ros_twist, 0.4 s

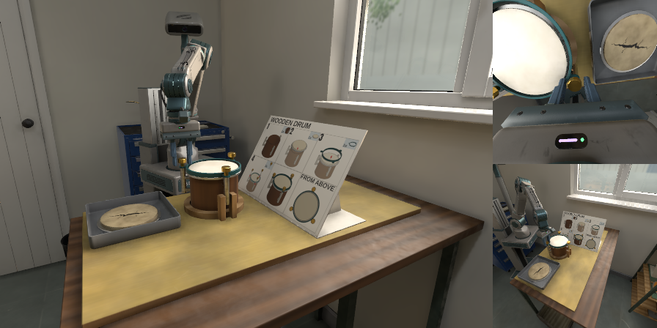R 451 -286 1027, 0 0 -100, -39 -92 0, 34. Base. Camera 1158 -789 1252, -64 72 -27, 75 66 0

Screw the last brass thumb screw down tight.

twist: {linear: {x: 0.003, y: 0.000, z: -0.001}, angular: {x: -0.01, y: 0.02, z: 2.07}}
gripper: {position: 0.034}
cmd_vel: {linear: {x: 0.000, y: 0.000}, angular: {z: 0.000}}
